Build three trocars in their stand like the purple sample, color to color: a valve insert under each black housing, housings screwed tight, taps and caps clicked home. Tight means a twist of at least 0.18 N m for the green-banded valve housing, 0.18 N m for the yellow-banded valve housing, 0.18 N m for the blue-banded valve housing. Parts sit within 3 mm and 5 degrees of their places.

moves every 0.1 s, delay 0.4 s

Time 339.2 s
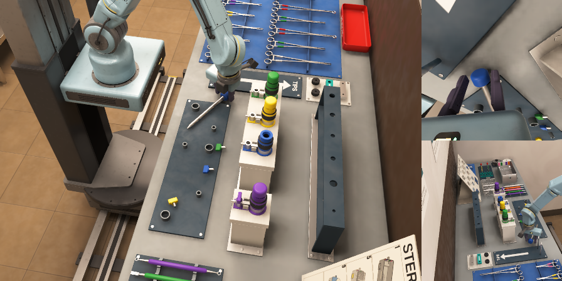C551 R518728477507599508575500434043e473616509

hold
hold
hold
hold
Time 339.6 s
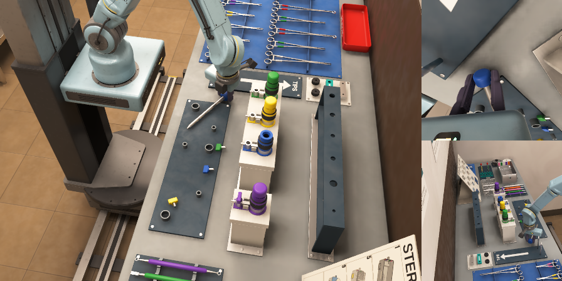C551 R517729477507599509575501434029e473615509

R500496500
R501490499500500499500
R502478496501501497500
R504467491502502495500
R508456485504504490500
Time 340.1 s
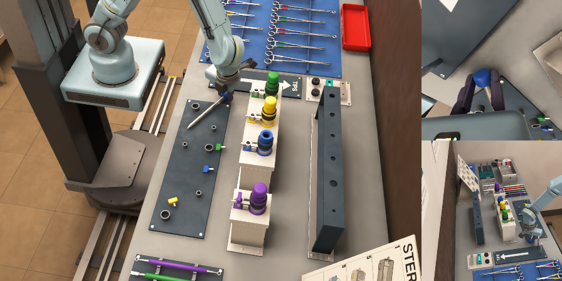C551 R517729477507599508576501434028e473615509

R512451480506506486500
R514449476507507484500
R516450473508507482500
R518450471510507480500
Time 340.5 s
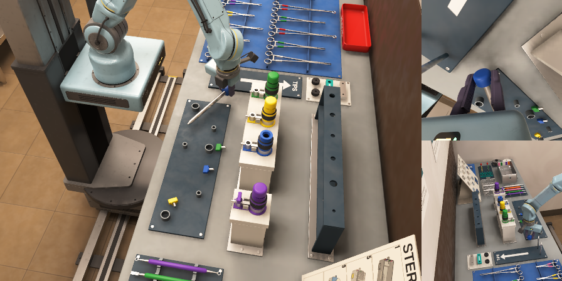C551 R518720476511599510574498433028e467612509

R517451469511508480500
R517451467511508479500
R516452467512508478500
R514454465513507477500
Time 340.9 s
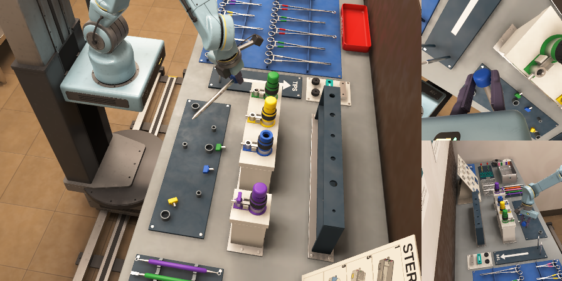C551 R523700467532593517567490426028e456607505

R512455464513506478500
R511455461514506478500
R509456459514505478500
R507458456514504478500
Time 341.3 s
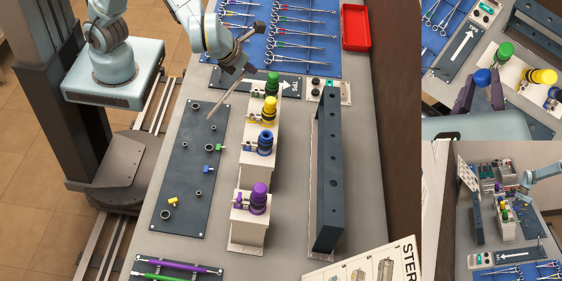C551 R532676451564572526552485416028e451607498

R505460455514504479500
R503464455513503481500
R501468455512502482500
R501475458510502485500
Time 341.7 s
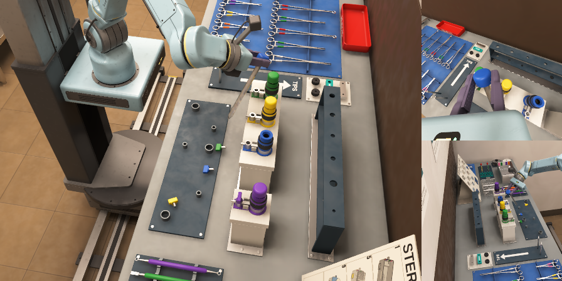C551 R537656434586541532539488409028e451612486

R501485465507501489500
R501496474505501493500
R501505481504501495500
R501507490503500496500
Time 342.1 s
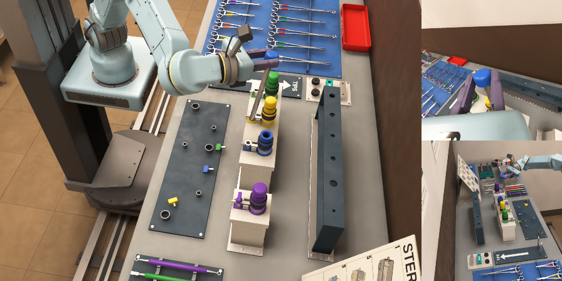C551 R538639414594508533533496406028e453622470

R501506497
R500503500
hold
R500501500
